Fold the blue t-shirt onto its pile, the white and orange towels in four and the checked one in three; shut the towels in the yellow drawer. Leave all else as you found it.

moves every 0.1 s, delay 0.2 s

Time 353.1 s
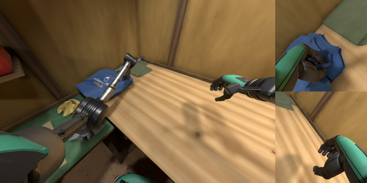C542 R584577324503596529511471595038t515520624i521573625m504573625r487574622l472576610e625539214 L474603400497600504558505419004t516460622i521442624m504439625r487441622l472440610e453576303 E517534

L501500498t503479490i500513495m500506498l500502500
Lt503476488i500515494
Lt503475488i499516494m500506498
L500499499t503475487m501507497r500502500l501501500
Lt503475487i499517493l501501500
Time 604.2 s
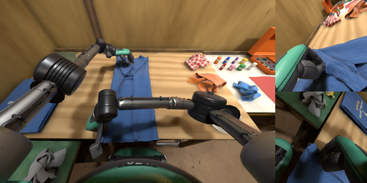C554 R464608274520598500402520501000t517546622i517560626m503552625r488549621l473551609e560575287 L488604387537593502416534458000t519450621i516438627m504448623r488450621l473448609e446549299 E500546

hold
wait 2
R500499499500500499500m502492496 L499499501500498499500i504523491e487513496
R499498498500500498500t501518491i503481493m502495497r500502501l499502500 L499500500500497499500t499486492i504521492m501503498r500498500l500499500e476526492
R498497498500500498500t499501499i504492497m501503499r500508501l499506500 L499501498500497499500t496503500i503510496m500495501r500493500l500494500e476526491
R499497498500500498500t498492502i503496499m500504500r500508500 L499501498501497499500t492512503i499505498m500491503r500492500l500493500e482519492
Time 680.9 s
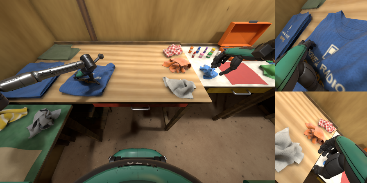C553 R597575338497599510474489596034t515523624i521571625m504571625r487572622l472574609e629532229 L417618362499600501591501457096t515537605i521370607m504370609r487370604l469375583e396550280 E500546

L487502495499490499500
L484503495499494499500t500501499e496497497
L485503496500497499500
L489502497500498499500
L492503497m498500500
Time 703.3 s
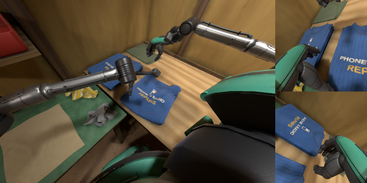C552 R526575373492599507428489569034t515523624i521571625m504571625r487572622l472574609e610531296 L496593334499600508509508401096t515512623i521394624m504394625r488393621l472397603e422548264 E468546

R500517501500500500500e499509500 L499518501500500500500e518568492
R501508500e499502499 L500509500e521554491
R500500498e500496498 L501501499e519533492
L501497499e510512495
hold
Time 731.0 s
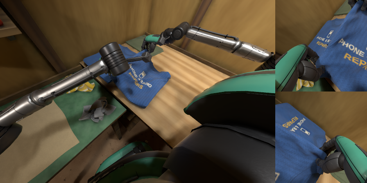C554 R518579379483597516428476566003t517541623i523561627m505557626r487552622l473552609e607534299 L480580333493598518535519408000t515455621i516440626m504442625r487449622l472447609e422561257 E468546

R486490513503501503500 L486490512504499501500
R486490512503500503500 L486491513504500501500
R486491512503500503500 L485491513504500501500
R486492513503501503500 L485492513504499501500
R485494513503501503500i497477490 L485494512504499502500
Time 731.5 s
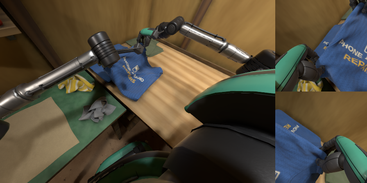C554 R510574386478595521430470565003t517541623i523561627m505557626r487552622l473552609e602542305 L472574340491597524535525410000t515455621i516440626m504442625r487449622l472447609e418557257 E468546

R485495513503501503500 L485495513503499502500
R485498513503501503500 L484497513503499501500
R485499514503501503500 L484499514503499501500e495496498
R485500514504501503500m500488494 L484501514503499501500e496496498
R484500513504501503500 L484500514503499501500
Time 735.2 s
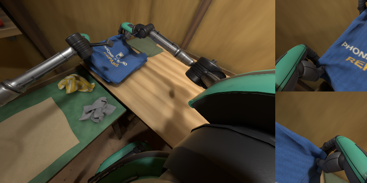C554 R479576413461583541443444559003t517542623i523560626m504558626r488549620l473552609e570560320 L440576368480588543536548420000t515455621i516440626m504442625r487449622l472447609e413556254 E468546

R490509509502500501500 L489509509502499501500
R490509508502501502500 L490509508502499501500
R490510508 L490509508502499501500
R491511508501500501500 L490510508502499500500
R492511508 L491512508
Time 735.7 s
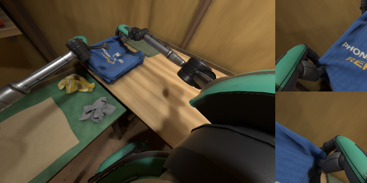C554 R473581418459580543444440558003t517542623i523561626m504558626r488549620l473552609e562562321 L434581373478586546537551422000t515455621i516440626m504442625r487449622l472447609e415557255 E468546

R493511507 L492511507
R493510505 L494510505
R495507504 L495508503
R497505503 L497505502
L498502501
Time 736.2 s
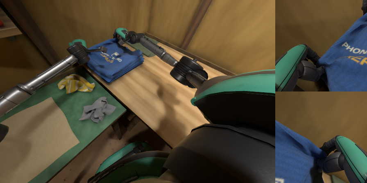C554 R468587422458580544445440557003t517542623i523561626m504558626r488549620l473552609e555562322 L429587377477585547538552424000t515455621i516440626m504442625r487449622l472447609e418559256 E468546

hold
hold
hold
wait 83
R499501500 L500500500
R499502500 L499502501
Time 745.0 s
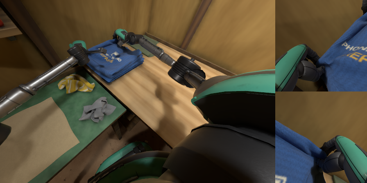C554 R467588423458580544445440558003t517542623i523561626m504558626r488549620l473552609e553562322 L428588378477585547538552424000t515455621i516440626m504442625r487449622l472447609e418559256 E468546

R499503500 L499504501e500498501
R499505501 L499505501
R499506501 L498505501
R499505501 L499506500
R499504501 L499504500
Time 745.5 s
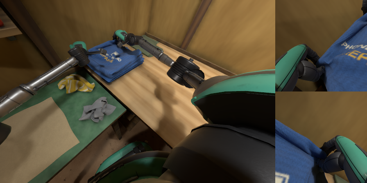C554 R467590423458580544445440558003t517542623i523561626m504558626r488549620l473552609e552562322 L428590379477585547538552424000t515455621i516440626m504442625r487449622l472447609e418559256 E468546

L500503501
R499501500
hold
hold
hold
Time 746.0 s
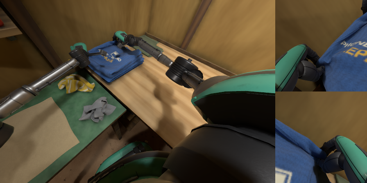C554 R466592423458580544445439557003t517542623i523561626m504558627r488549620l473552609e551563322 L427592379477585547538552424000t515455621i516440626m504442625r487449622l472447609e419559256 E468546

hold
hold
R500500501 L499500500
hold
hold
L500500500
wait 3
R499499501t501522489i497481493m501490495r500501500l499502500 L499500501t503482491i504519493m501508496r500498500l500498500
Rt499507497i498491496m500496497r500507501l499506500 L499499502t502497499i504510497m501502499r500494500l500494500
R498498502t498495501i499497498m500500498r500509501l500506500 L499498502t500509503i503502499m500498500r500492500l500494500
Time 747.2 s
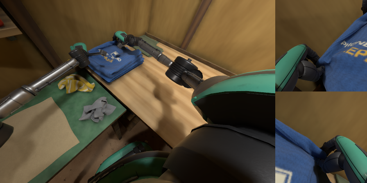C554 R466592424458580544445440558003t517542623i523561626m504558627r488549620l473552609e550562322 L427592379477585547538552424000t515455621i516440626m504442625r487449622l472447609e419559256 E468546

R498498502t498488502i500502499m500504499r500510501l500511500 L499498503t498515503i501497499m500494500r501492500l500491500
R498498502t499491502i500500499m500501499r500509501l500505500 L499498503t498512503i501499500m500498500r500496500l500495500
R498498502t499488501i500506500m500506499r500511500l500508500 L499498502t498516501i501492500m500494500r500493500l500493500
R498498502t499493500i500502500m500502500r500504500l500503500 L499499502t499511501i501497500m500498500r500496500l500497500
R498498501t499488499i500507500m500507500r500507500l500508500 L498499502t499515500i500493500m500493500r500492500l500492500
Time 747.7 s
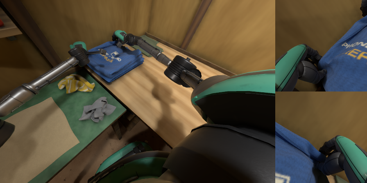C554 R465591425458580544445439558014t515533624i521561625m504562625r488561621l472563609e549562322 L427591380477585547538552424013t515466624i521439625m504438625r488440622l472437609e420559257 E468546

R499498501t500493499i500502500m500502500r500501500l500503500 L499499502500500501500t499510500i500498500m500498500r500497500l500497500
R499498502t500488500i500507500m500507500r500507500l500507500 L499499502t499515500i500494500m500493500r500493500l500492500
R498498502t500492500i500504500m500503500r500504500l500504500 L499499502t499511500i500497500m500497500r500497500l500497500
R498498502t500489500i500507500m500507500r500507500l500507500 L499499502t500515500i500493500m500493500r500493500l500493500
R498498502t500491500 L499499502t500513500
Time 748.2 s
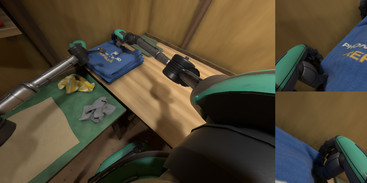C554 R465590426458580544445439558033t515521624i521569625m504569625r488569621l472571609e547561323 L426590382477585547538553424031t515478624i521431625m504431625r487431622l472429610e421558258 E468546

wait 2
Rt501497501 Lt500507501
Rt501498501
Rt501499501 Lt500506501
Rt501499501 Lt500505501
R500499500t501500501 L500500500t500504501
R501495499 L501498499501499500500
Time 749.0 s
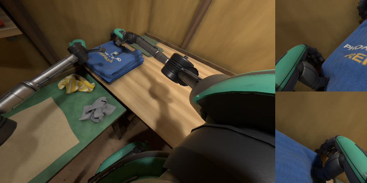C554 R464589426458580544445439558043t515516624i521574625m504575625r488575621l472577609e545560323 L426589382477585547538553424043t515484624i521426625m504426625r487425622l472423609e421557259 E468546

R502488498499500499500t501500500 L503493499503498501500t500503501
R503481497498500498500t500501500 L505487498504498502500
R505475495498500498500t500502500 L507482496505498503500t501500501
R508475492498500498500t499503500 L510481493505497503500t501496500
R513477490497500497500 L514483490t500495499e496497499
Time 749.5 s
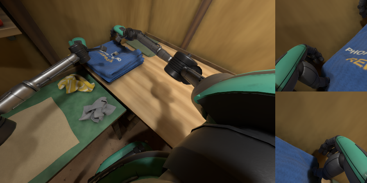C554 R465583425460581542444442559043t516517625i521574625m504575625r488575621l472577609e548558323 L427585382474583550539556427046t515487625i521426625m504426625r487425622l472423609e421557258 E468546

R517481487496500497500 L518486487499499500500t500495499e495496498
R519485485496500497500 L520489484497499498500e495498498
R521489483495500496500e528493498 L522492482496500498500e496501498
R522490482495500496500e528491497 L524493481496500498500e498501498
R522489482496500496500 L524493480496500498500e499500499
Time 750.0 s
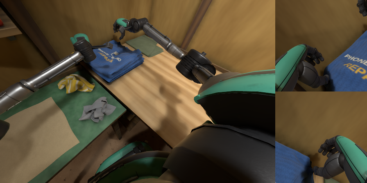C554 R473573419465586538441448562040t515519625i521574625m504575625r488575621l472577609e560555324 L436577375472582550540557429041t515481624i521426625m504426625r487425622l472423609e419556257 E468546

R522491481496499496500 L524494480496500498500
R523492482495499496500 L524495480496500498500
R522492483495500496500 L524495480496500498500
R522494483496501497500 L523495480496501498500
R521497483497501498500 L523497479495501497500e501499500
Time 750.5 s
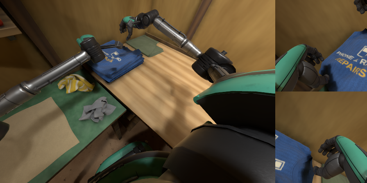C554 R486569409471591531437458566040t515519625i521574625m504575625r488575621l472577609e574551321 L449574364475586544542551425040t515481624i521426625m504426625r487425622l472423609e418557257 E468546

R521500484497501498500 L522499478495502497500e500499500
R521501485498501498500 L522500477495503498500
R521503485498501498500 L521501477495503498500
R521503485498502498500 L521500477495502498500
R521503485497502498500 L521501477495502498500
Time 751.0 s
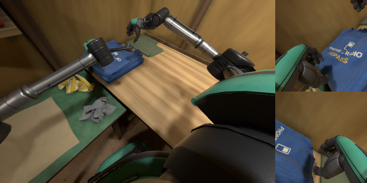C554 R497569400476593527437464569040t515519625i521574625m504575625r488575621l472577609e586548316 L461574352480591538541543419040t515481624i521426625m504426625r487425622l472423609e418558257 E468546

R521503485497501498500 L521501477495503498500
R520503485498501498500 L521501477494503497500e503501501
R520503485498502498500 L521501477494503497500e504501502
R521504485498502498500 L521501477495503498500e505503502
R521504485497502498500 L521502476495502498500e507504502
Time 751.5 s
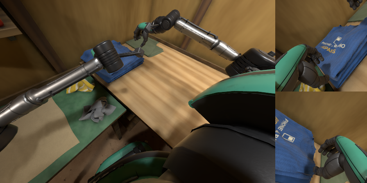C554 R509571392480595524438469572040t515519625i521574625m504575625r488575621l472577609e597543309 L472575340486594530539533414040t515481624i521426625m504426625r487425622l472423609e420561257 E468546

R521503485 L521501477495502498500
R520502486498501499500 L521500478495503498500
R518503487498502498500 L519501479495502498500
R515502489 L515501483496502498500
R511502492498501499500 L510500489
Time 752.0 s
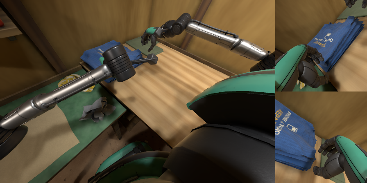C554 R520573384483596521440473575040t515519625i521574625m504575625r488575621l472577609e606535301 L484576327491597522536524410040t515481624i521426625m504426625r487425622l472423609e424563258 E468546

R506501496 L506500494
R502500498 L503500497499500500500
hold
hold
hold
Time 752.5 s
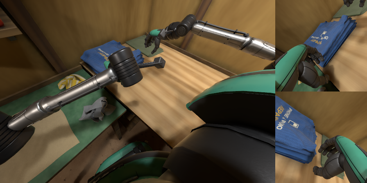C554 R524573381485597519441475576040t515519625i521574625m504575625r488575621l472577609e609530296 L488576322493598519535520409040t515481624i521426625m504426625r487425622l472423609e426564258 E468546

hold
R497500502t500506499i500495500m500495500r500495500l500495500
R494500504499499499500i500490500m500490500r500490500
R489500508498499498500i500493500m500493500r500495500l500495500
R484499511498499498500t500504500i500495500m500495500r500495500l500495500
R481500513497499498500i500498500m500498500l500495500
R479500514497499497500t500503500m500498500
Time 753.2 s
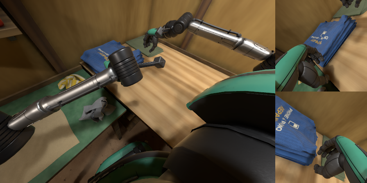C554 R521573383486598517439478576027t515525624i521566625m504567625r488567621l472571609e607534300 L488576322493598519535520409040t515481624i521426625m504426625r487425622l472423609e426564258 E468546

R478500514497499497500t500499500m501500500
R478500514497499497500t500505499i500497499m500498500r500499500
R480501514497499497500t500501500i500499500m500499500
R481503512497498497500t500503500i500498500
R483507510498499498500t501508498i500496499m500498499e479505513
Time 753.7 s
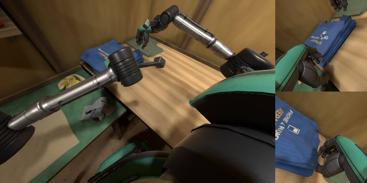C554 R510574391491599511437486576021t515528624i521563625m504564625r488565621l472567609e594545312 L488576322493598519535520409040t515481624i521426625m504426625r487425622l472423609e427564258 E468546

R486511508499499499500t500500501i499500500m499500500
R490514506i500502500m500501500
R493515504500500500500
R495512502
R497508502
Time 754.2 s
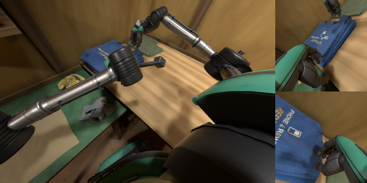C554 R502579395494599508435490575019t515530625i521563625m504564625r488565621l472567609e584548318 L488576322493598519535520408040t515481624i521426625m504426625r487425622l472423609e427564258 E468546

hold
hold
hold
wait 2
R500501499
R500503499
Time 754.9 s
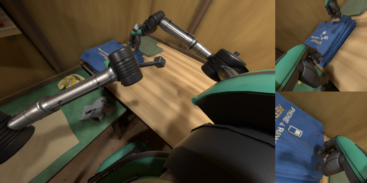C554 R501582396494599508435490575020t515529625i521564625m504565625r488565621l472567609e582550318 L488576322493598519535520408040t515481624i521426625m504426625r487425622l472423609e427564258 E468546

R501505500
R501507500
R501508499
R500509499
R501509499
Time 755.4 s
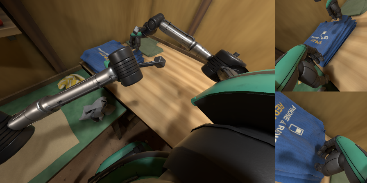C554 R501585396494599508435490575020t515529625i521564625m504565625r488565621l472567609e583550318 L488576322493598519535520408040t515481624i521426625m504426625r487425622l472423609e427564258 E468546

R502509499
R503507499
R504505498
R506504497
R507502497
